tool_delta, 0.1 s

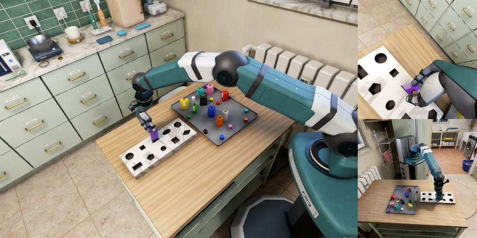R -190 696 625, 35 84 -40, -62 53 57, 24, tips 15 18 125, 22 58 126, 4 57 126. Base. Camera 1550, -6 72 70, 100 9 0

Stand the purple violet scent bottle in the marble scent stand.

R499499503499500500485t501508499i499495498m500498499 B500500500
